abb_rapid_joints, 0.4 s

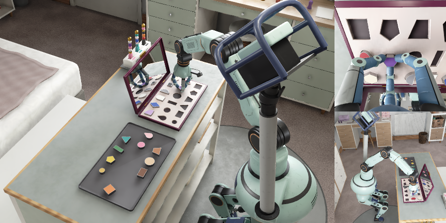R joints 33 33 84 7 53 -97, 460 -309 28, 1 -1 -100, 50 87 -1, 23, tips 0 -20 145, 17 10 145, -17 9 145. Torso joints 157. Base. Camera -97 1076 1272, 30 -66 -69, -90 -44 2
MoveAbsJ [33.0,33.1,83.6,7.3,53.3,-96.7], vmax, fine, tool0;
g_MoveTo 23.3;
Set_thumb [0.0,-19.9,145.4];
Set_index [17.2,10.0,144.9];
Set_middle [-16.6,9.4,145.5];
Set_torso [157.0];
Set_base [0.0,0.0,0.0];

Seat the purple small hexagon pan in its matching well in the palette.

g_MoveTo 27.5;
Set_thumb [0.0,-21.9,145.4];
Set_index [19.2,11.0,144.9];
Set_middle [-18.6,10.4,145.5];
Set_base [-0.2,0.0,0.0];
